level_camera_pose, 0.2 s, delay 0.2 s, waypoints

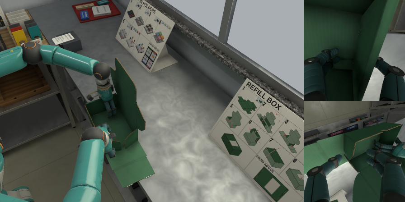R -167 840 603, 4 82 57, -37 -52 77, 59, tips 0 -39 146, 12 37 147, -12 37 147. L -217 926 851, -4 100 4, -54 -6 84, 72, tips 0 45 145, 12 -45 146, -12 -43 146. Base. Camera 948, 0 72 70, 100 0 0
R458710401504582557463448577059t500500500i500500500m500500500 L446732463496600504446494584072t500500500i500500500m500500500 B500500500

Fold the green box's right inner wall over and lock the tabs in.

R459711398507584555458453577062t500498500i500502500m500502500 L445735463493600507446491584076i500502501m500492501
